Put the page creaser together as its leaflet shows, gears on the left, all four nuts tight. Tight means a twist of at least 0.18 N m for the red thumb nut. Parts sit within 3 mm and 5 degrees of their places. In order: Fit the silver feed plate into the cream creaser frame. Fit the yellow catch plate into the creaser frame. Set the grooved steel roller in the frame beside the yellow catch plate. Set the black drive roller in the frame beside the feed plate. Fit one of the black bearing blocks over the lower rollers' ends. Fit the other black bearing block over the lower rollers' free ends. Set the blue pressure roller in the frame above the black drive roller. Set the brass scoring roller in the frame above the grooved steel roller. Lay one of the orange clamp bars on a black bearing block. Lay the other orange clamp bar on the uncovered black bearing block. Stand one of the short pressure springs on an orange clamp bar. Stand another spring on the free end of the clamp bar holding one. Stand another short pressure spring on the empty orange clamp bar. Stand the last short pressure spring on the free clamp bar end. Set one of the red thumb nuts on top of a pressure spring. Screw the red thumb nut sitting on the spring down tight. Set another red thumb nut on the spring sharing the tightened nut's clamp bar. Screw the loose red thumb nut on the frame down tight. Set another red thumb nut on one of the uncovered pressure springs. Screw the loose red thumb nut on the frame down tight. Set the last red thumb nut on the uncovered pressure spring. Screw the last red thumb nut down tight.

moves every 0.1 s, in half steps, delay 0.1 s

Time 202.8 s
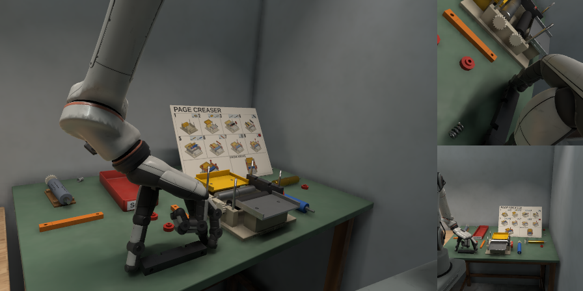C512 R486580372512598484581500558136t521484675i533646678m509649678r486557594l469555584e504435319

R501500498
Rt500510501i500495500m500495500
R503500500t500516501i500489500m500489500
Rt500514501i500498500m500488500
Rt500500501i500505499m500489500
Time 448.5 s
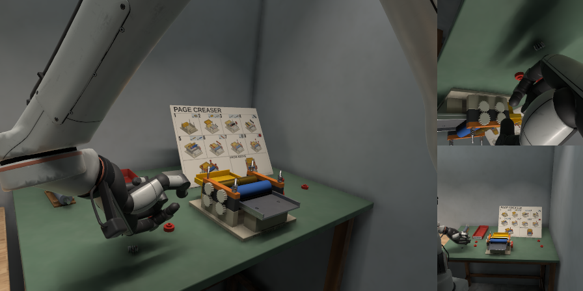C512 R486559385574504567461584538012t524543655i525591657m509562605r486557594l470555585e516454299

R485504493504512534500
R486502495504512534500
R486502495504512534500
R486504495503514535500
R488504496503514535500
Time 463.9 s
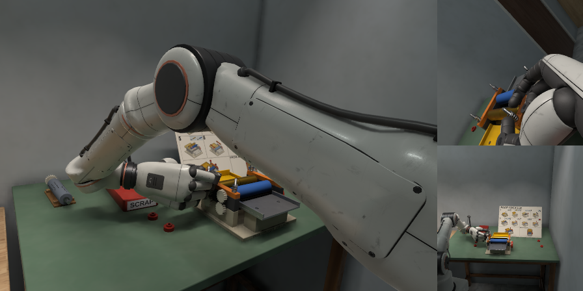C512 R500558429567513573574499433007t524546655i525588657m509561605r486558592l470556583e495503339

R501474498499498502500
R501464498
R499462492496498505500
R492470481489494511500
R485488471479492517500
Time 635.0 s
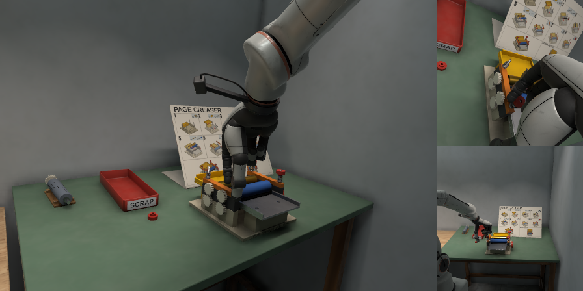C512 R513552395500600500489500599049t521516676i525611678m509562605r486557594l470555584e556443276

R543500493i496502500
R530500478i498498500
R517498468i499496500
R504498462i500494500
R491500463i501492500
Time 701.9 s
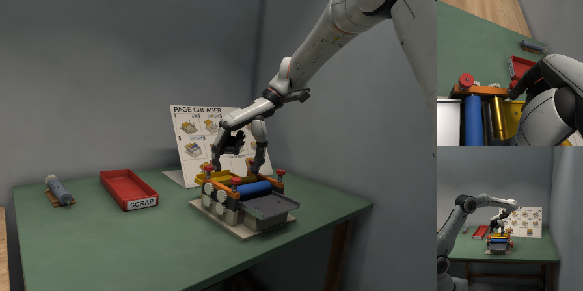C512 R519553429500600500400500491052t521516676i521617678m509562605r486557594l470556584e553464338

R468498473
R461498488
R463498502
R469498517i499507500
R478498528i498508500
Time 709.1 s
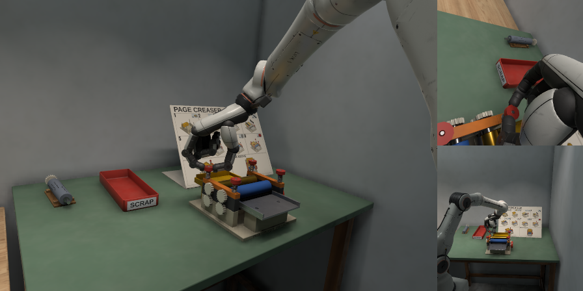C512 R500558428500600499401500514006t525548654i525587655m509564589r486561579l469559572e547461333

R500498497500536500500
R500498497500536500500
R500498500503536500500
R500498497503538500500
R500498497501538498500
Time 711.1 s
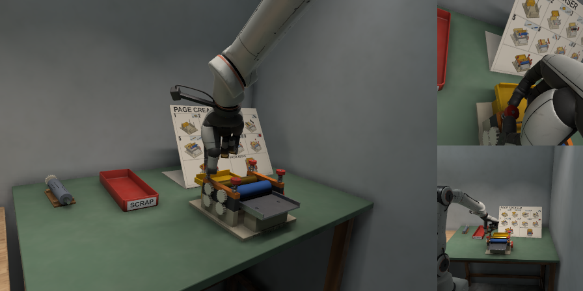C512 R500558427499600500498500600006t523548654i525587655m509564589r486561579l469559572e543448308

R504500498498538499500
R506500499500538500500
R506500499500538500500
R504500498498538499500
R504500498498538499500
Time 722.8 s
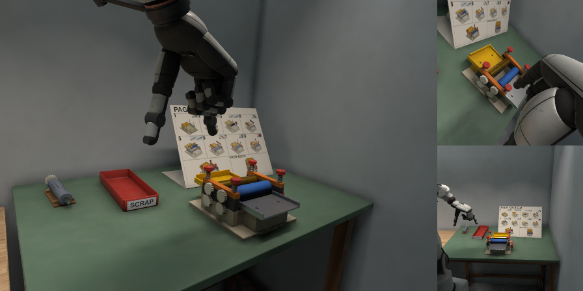C512 R487522377499600501559500581100t521484675i521649676m509562605r486557593l470556585e552443282

done
